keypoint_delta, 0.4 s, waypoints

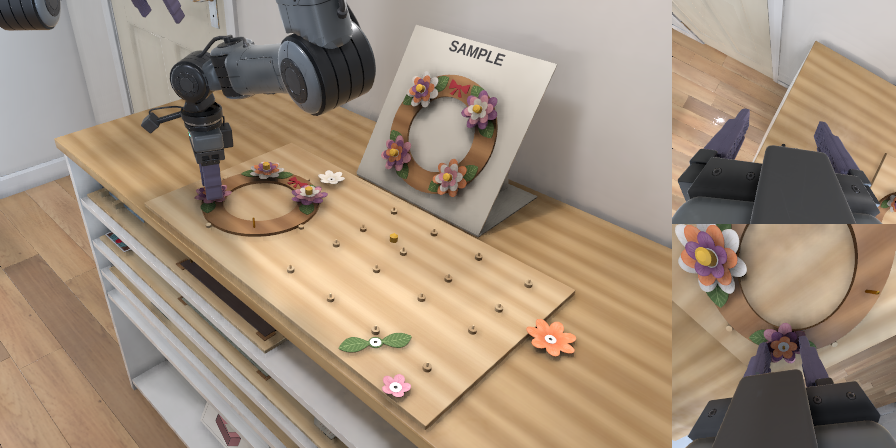R -228 568 945, 0 100 -1, 33 -1 -94, 43. L -409 390 1436, 22 89 39, 87 0 -49, 94. Base. Camera 612, 0 57 82, 100 0 0

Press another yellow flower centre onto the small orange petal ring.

R507483497507499481494499519 L500500500 B500500500
